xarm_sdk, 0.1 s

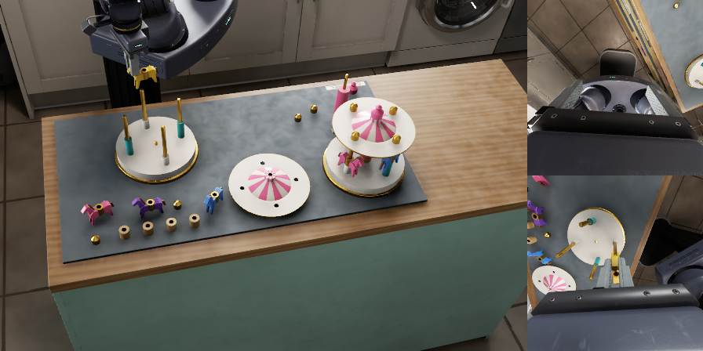R 183 -453 248, 0 0 -100, -84 54 0, 11. L 304 55 423, 0 0 -100, 0 -100 0, 110. Base. Camera 919 -1418 1276, -24 60 -76, 90 42 6
right.set_servo_cartesian([183.3, -453.1, 247.9, -179.9, 0.3, -123.0])
right.set_gripper_position(83)
left.set_servo_cartesian([303.5, 54.9, 423.0, -179.9, 0.1, 0.0])
left.set_gripper_position(850)
base.move(0.0, 0.0, 0.0)

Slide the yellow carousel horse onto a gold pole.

right.set_servo_cartesian([175.5, -463.1, 244.8, -180.1, 0.0, -126.8])
right.set_gripper_position(0)
left.set_servo_cartesian([303.7, 55.2, 423.0, -180.0, 0.1, 0.0])
base.move(0.0, -0.1, 0.0)
